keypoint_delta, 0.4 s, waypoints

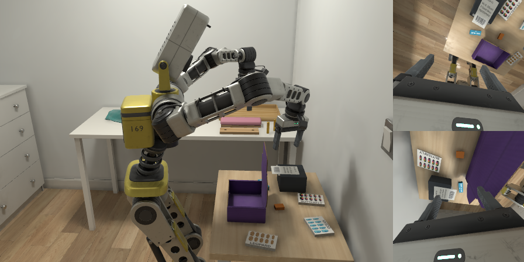R 328 531 1231, -12 98 15, -93 -6 -36, 86. L 201 426 1442, 0 100 0, 9 0 -100, 110. Base. Camera 1543, -1 35 94, 100 3 0

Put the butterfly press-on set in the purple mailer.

R521571476563485434550521520 L500500500 B500500500
